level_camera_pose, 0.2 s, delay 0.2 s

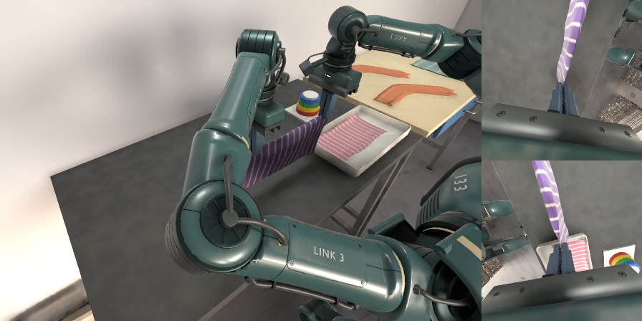R 220 354 571, 0 100 0, -59 0 81, 3. L 31 355 428, 1 100 0, 59 -1 -81, 2. Base. Camera 540, 0 68 74, 100 0 0
R555588393500600500441500581003 L508589357501600500559499419002 B500500500

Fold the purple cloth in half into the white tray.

R577588398500600499440501580006 L531588362500600500561499421004
